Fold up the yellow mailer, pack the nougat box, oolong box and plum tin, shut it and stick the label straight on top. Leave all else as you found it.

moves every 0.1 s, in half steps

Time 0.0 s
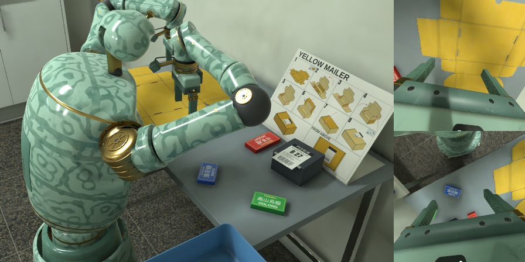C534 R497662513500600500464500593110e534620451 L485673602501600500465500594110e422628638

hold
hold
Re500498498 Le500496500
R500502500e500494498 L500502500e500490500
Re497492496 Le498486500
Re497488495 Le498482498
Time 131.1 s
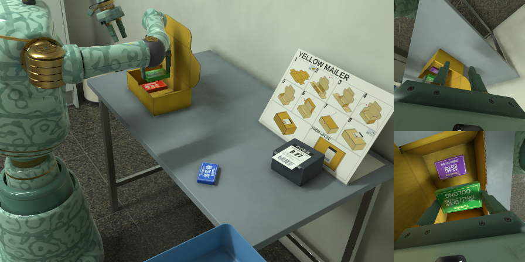C534 R466691625501600499414500449094e469634552 L426674675537590479550500587045e333622693

R502500500
hold
hold
hold
R502536500
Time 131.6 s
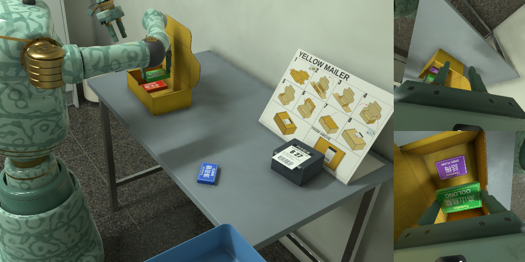C534 R466692625501600499414500449094e469635553 L426674675538590479550500587045e333622693

R504574501
R504594501
R502586502
R500566500
R500542500
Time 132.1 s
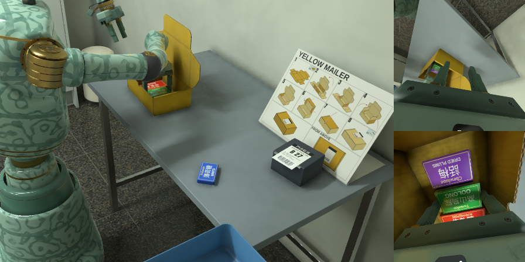C534 R467713625501600499414500449094e466647554 L426674675537590479550500587045e333622693

R500520500
hold
hold
hold
R500502498500500500509 L515494503497506496490
R500494498 L530488506492512491500
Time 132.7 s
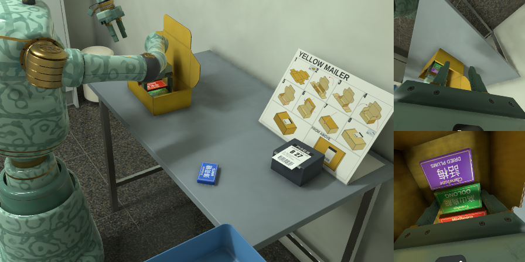C534 R467714625501600499414500449103e465649554 L427674675538590477551500586045e334621693

R500450498 L536486507490516490500
R497402496 L534486505492516491500
R491378488 L534484505492516491500
R488382474502500502500 L534484505492514489500
R497404446507502503500 L534486505492514489500
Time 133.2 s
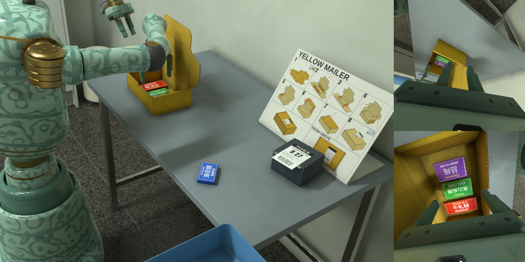C534 R466695624501600500414501449103e471636550 L436671677541585465562502578035e341620694

R510428420513504505500 L534486505492516489500
R531448406520504510500 L534486505492516489500
R549464404525504513500 L534486505492514491500
R560472404528504515500 L534486507490514492500
R564472405530506514500 L534486507490516490500
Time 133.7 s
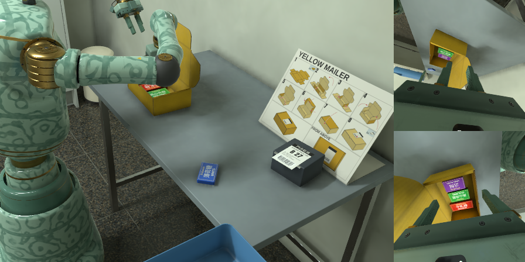C534 R475679600493598520412503453103e482634517 L446667679542577451574503568035e351621694

R572470414532504516500 L532486506492516489500
R579466428537502519500 L532486506492514491500
R590462463540498524500 L532486508492514491500e546518496
R601458495542492526500 L534486507492516489500e546528495
R604456517542490526500 L532488508492514491500e547536492
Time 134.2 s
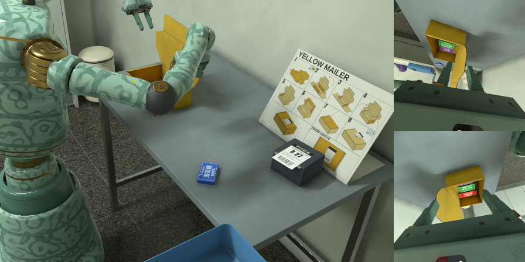C534 R498670586474582551412501453103e480641495 L455663681540569440583501556035e363625693

R597458527542490524500 L530488508492514491500e551540489
R561472520528494517500 L517492505e535530493
R522490510511498506500 L506498501498502498500
hold
hold
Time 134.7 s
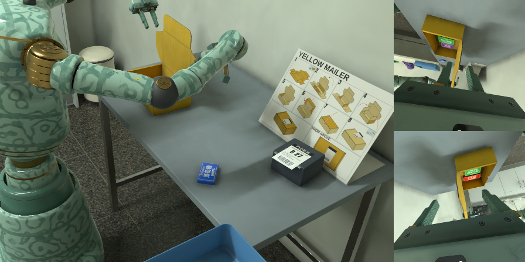C534 R511664590462566565414500449103e481642504 L459661682539565434586500550035e370631692

R500500500500500500500
hold
R498498500500500500460 L504506491
R498498498500500500460 L515526472498500500500e511524496
R495506507500500500460 L528546457498500502500e520544490
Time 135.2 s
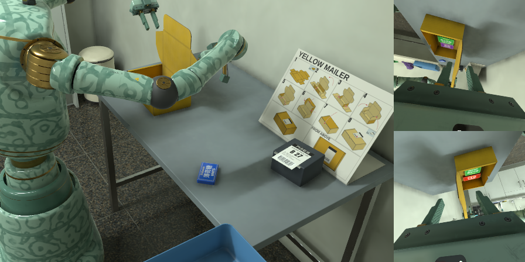C534 R511664590462566565414500449062e481642504 L460664679539564434586500550035e371632691

R484528532498498502473 L533554452499500504500e526550486
R475546554496498503500 L528546457499498504500e522542487
R470552561497498505500 L514524477e511522494
R474544550 Le502508498
R485524526
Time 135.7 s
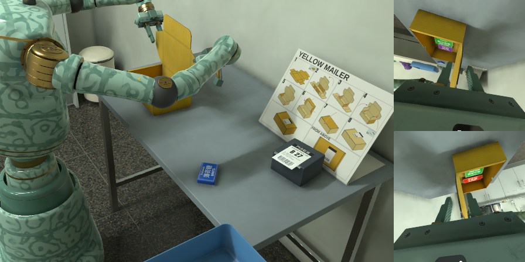C534 R506675602459566563415497448035e480647513 L466673671537565434586503551035e375641689

R495506507
hold
hold
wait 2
R498498498
L498498500
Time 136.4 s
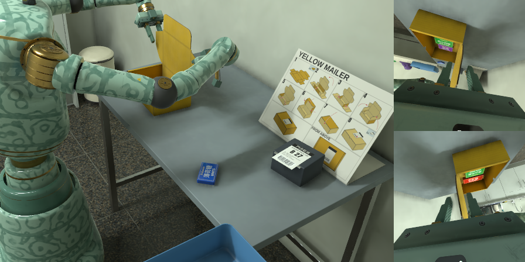C534 R505676603459566563415497448035e480648514 L466673671537565434586503551035e375641689

R498498498
hold
R498498500
R498498500500500500465 L498498498500500500477
hold
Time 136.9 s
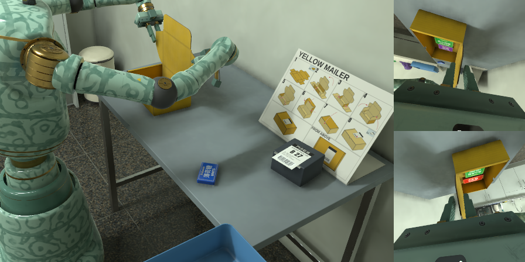C534 R505676603459566563415497448006e480648513 L466673671537565434586503551012e375641689

hold
hold
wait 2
R493498495500518500500 L493498495500482500500
R486498493498538500500 L488498490502458500500
R478500490498558498500 L480498484502438502500
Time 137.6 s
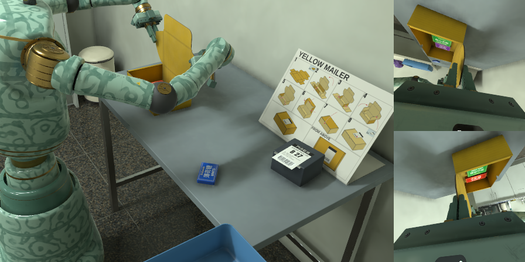C534 R504676603469567568408497460002e480650506 L465673670546565440578503563012e367641691

R472500492498568498500 L479498478502426502500
R470500494498566500500 L483498475502428500500e425464514
R473500497496560501500 L486496474502434500500e453466508
R476500503496556501500 L490496473500438500500e478482503
R477500507496554501500 L496498472500440500500
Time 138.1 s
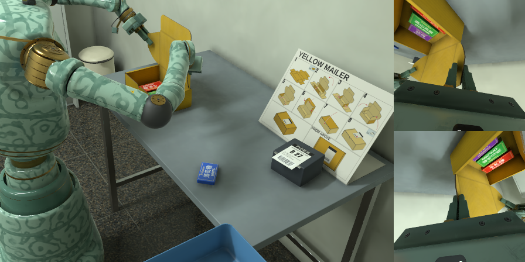C534 R498675601513567573402499518002e478649490 L460673665571567480526502597012e351635694

R475500509496554501500 L499498474500438500500e528518496
R476502513496558501500 L503498475500434500500e556532492
R477502517496566501500 L507500474502426500500e589530486
R477500519498568500500 L511498473502422502500e619522475
R482500520498564500500 L513496475502426502500e627512463
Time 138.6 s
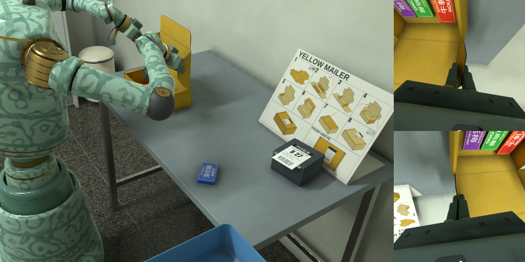C534 R492675604551567553428500569002e479651505 L460673658569568524465502594012e367640691

R483502518500554498500 L512498479504438499500e614508458
R484504512503542493500 L507500482507452492500e588506461
R480510504509528484500 L496506482513466483500
R474520493518512470500 L482514483522484467500
R469528486524502458500 L474524481528496457500
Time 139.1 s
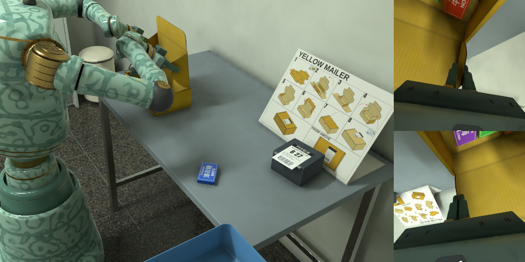C534 R487676606575554538455500589002e477657520 L460675653563556554433504574012e385645684

R470532482524500456500e481546479 L472528481527498455500
R474532485522500459500e481538488 L474530483527498455500e475586477
R479534488520500459500e481536496 L479530486526500458500e468590474
R481534490519500461500e480536502 L480532490524500460500e468578474
R484534491517502464500e481532506 L484530491523498463500e476562474
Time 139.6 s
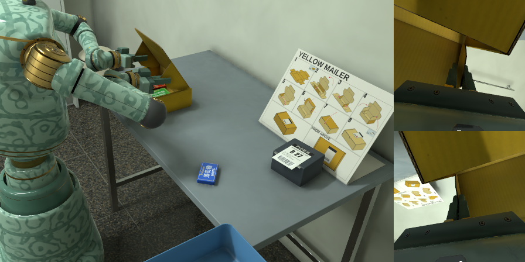C534 R480684602588512547453496588002e472667516 L454683649576515563436513575012e379665679

R489526494513502473500 L488522492519500472500e483544479
R495514497503502485500 L495510495511500485500e492520489
hold
hold
hold
